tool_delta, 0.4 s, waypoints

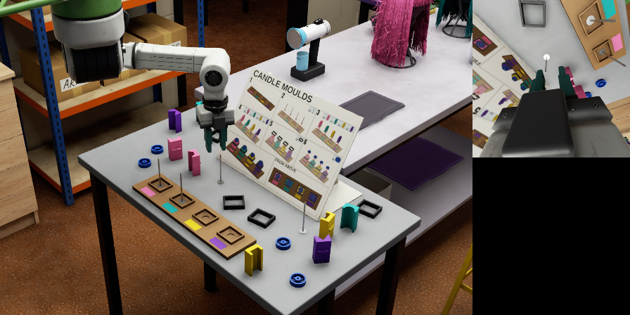R -54 949 1531, -1 100 0, -96 -1 -27, 30. Base. Camera 1944, 0 54 84, 100 0 0

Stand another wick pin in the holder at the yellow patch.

R491485500501500507500 B500500500
